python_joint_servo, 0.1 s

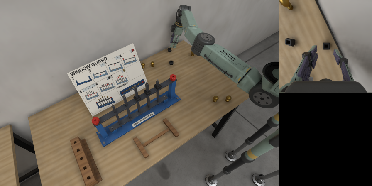R joints -1 98 101 43 92 90 85, 913 -190 76, 15 21 -97, 80 -60 -1, 50. Torso joints 595. Base. Camera 233 650 874, 50 -34 -80, -66 -75 -9
arm.servo_j([-0.014, 1.706, 1.759, 0.750, 1.598, 1.573, 1.488])
arm.gripper.move(0.050)
torso.move(0.595)
base.move(0.000, 0.000, 0.000)

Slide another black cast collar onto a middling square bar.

arm.servo_j([-0.004, 1.700, 1.763, 0.735, 1.606, 1.562, 1.482])
